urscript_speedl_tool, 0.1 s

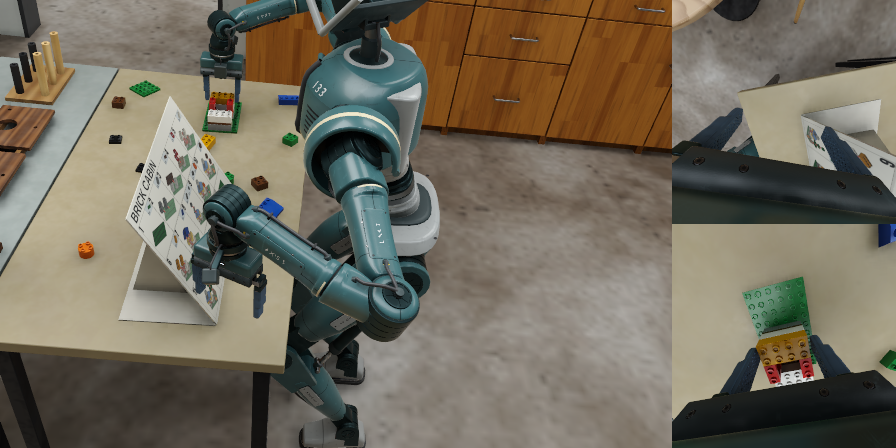R -224 972 1666, -1 100 0, 100 1 2, 70. L -107 904 843, 1 100 0, -90 1 43, 110. Base. Camera 1802, 6 64 76, 100 -10 0

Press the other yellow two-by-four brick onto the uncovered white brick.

speedl(in_tool([0.000, 0.000, 0.000, 0.00, 0.00, 0.00]), a=5) # right
rq_move(76) # right
speedl(in_tool([0.000, 0.000, 0.000, 0.00, 0.00, 0.00]), a=5) # left
rq_move(0) # left
set_base([0.000, 0.000, 0.00])
